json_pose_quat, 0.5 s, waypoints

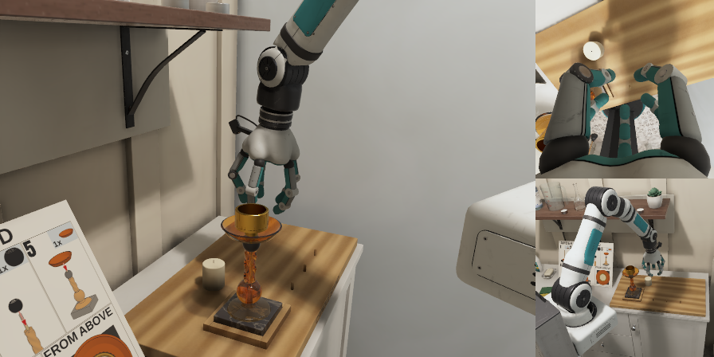R 621 86 200, 13 2 -99, -68 -72 -11, 56, tips 0 -36 147, 34 -11 147, 21 29 146, -21 29 146, -34 -11 146. Camera -20 587 502, 75 -59 -30, -61 -79 4
{"arm": {"position": [0.621, 0.086, 0.200], "rotation": [0.034, -0.926, 0.371, -0.057], "gripper": 0.056, "thumb": [0.000, -0.036, 0.147], "index": [0.034, -0.011, 0.147], "middle": [0.021, 0.029, 0.146], "ring": [-0.021, 0.029, 0.146], "little": [-0.034, -0.011, 0.146]}}

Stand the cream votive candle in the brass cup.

{"arm": {"position": [0.656, 0.175, 0.112], "rotation": [0.037, -0.981, 0.174, -0.077], "index": [0.034, -0.012, 0.146], "middle": [0.021, 0.030, 0.146], "ring": [-0.022, 0.029, 0.146]}}
